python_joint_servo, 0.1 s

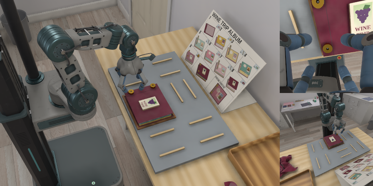R joints 71 -86 -17 133 1 61 159, 351 -98 122, 5 0 -100, -82 -57 -5, 80, tips 0 -50 157, 49 0 157, 0 49 157, -49 0 157. Torso joints 504. Base. Camera 59 -1006 1111, 23 63 -74, 94 -35 0
arm.servo_j([1.243, -1.503, -0.295, 2.322, 0.021, 1.061, 2.782])
arm.gripper.move(0.080)
arm.move_thumb(0.000, -0.050, 0.157)
arm.move_index(0.049, 0.000, 0.157)
arm.move_middle(0.000, 0.049, 0.157)
arm.move_ring(-0.049, 0.000, 0.157)
torso.move(0.504)
base.move(0.000, 0.000, 0.000)

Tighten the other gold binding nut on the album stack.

arm.servo_j([1.246, -1.557, -0.387, 2.332, 0.086, 1.042, 2.663])
arm.move_index(0.050, 0.000, 0.157)
arm.move_middle(0.000, 0.050, 0.157)
arm.move_ring(-0.050, 0.000, 0.157)
